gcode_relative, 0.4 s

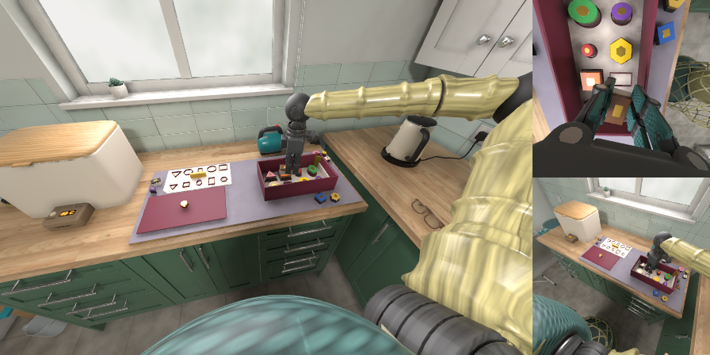R 612 -316 137, 0 0 -100, -91 41 0, 30. Base. Head -20 42. Camera 129 -30 582, 69 -26 -67, -35 -94 0

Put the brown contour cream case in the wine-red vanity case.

G91 G1 X2.7 Y-0.4 Z-0.1 A0.0 B0.0 C15.9 S21.6
